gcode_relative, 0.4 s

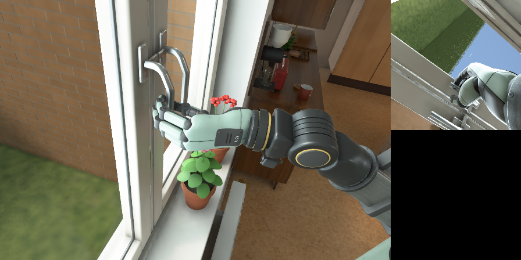R 422 552 1434, 96 28 2, -28 96 -3, 15, tips 15 35 123, 22 65 126, 3 63 124, -12 62 121. Camera 78 705 1692, 67 -41 -62, -45 -89 10

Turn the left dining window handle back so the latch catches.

G91 G1 X-62.3 Y-19.2 Z-0.4 A0.0 B0.0 C0.0 S42.4
M100 (thumb) 0.8 -7.7 0.4
M100 (index) -0.1 6.3 0.1
M100 (middle) -0.3 3.2 1.0
M100 (ring) 0.2 8.9 -0.2
